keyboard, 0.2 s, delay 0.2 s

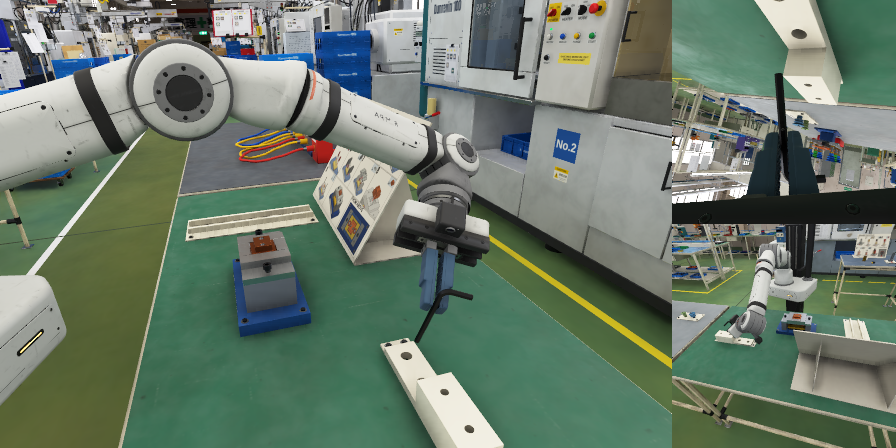R 104 282 409, -24 49 -84, 95 28 -11, 6. Base. Camera 405, -2 40 91, 100 4 0

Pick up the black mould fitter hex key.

> d3 f6 s11 k3 e2 l3 x6
